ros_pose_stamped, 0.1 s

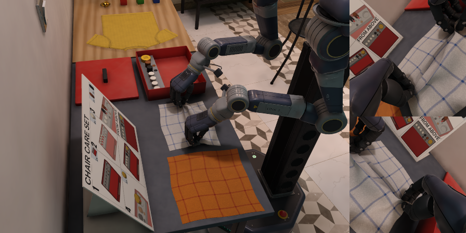R 389 -79 806, 3 0 -100, 93 37 3, 0, tips 17 41 122, 23 56 126, 4 56 125, -12 50 122, -27 51 109. L 382 103 796, 3 0 -100, -96 27 -3, 0, tips 14 -35 123, 20 -42 122, 3 -45 124, -13 -47 122, -28 -49 109. Base. Camera 631 851 1633, -16 -71 -69, -98 20 3
right_pose: {position: {x: 0.3893, y: -0.0788, z: 0.8059}, orientation: {x: 0.561, y: 0.828, z: 0.008, w: 0.013}}
right_gripper: {position: 0.0000}
right_thumb: {thumb_x: 0.0167, thumb_y: 0.0413, thumb_z: 0.1225}
right_index: {index_x: 0.0227, index_y: 0.0559, index_z: 0.1256}
right_middle: {middle_x: 0.0044, middle_y: 0.0560, middle_z: 0.1255}
right_ring: {ring_x: -0.0125, ring_y: 0.0496, ring_z: 0.1220}
right_little: {little_x: -0.0273, little_y: 0.0513, little_z: 0.1093}
left_pose: {position: {x: 0.3817, y: 0.1026, z: 0.7957}, orientation: {x: -0.602, y: 0.798, z: -0.008, w: 0.014}}
left_gripper: {position: 0.0000}
left_thumb: {thumb_x: 0.0138, thumb_y: -0.0348, thumb_z: 0.1230}
left_index: {index_x: 0.0199, index_y: -0.0418, index_z: 0.1225}
left_middle: {middle_x: 0.0029, middle_y: -0.0452, middle_z: 0.1243}
left_ring: {ring_x: -0.0128, ring_y: -0.0472, ring_z: 0.1220}
left_little: {little_x: -0.0280, little_y: -0.0488, little_z: 0.1094}
base: {forward: 0.0000, left: 0.0000, turn_left: 0.000}

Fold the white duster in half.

right_pose: {position: {x: 0.3897, y: -0.0787, z: 0.8062}, orientation: {x: 0.561, y: 0.828, z: 0.009, w: 0.013}}
right_thumb: {thumb_x: 0.0180, thumb_y: 0.0607, thumb_z: 0.1138}
right_index: {index_x: 0.0203, index_y: 0.0415, index_z: 0.1198}
right_middle: {middle_x: 0.0044, middle_y: 0.0491, middle_z: 0.1221}
right_ring: {ring_x: -0.0125, ring_y: 0.0501, ring_z: 0.1219}
right_little: {little_x: -0.0274, little_y: 0.0512, little_z: 0.1093}
left_pose: {position: {x: 0.3826, y: 0.1036, z: 0.7952}, orientation: {x: -0.602, y: 0.798, z: -0.009, w: 0.015}}
left_thumb: {thumb_x: 0.0178, thumb_y: -0.0561, thumb_z: 0.1143}
left_index: {index_x: 0.0188, index_y: -0.0335, index_z: 0.1184}
left_middle: {middle_x: 0.0047, middle_y: -0.0402, middle_z: 0.1218}
left_ring: {ring_x: -0.0128, ring_y: -0.0471, ring_z: 0.1220}
left_little: {little_x: -0.0278, little_y: -0.0496, little_z: 0.1094}
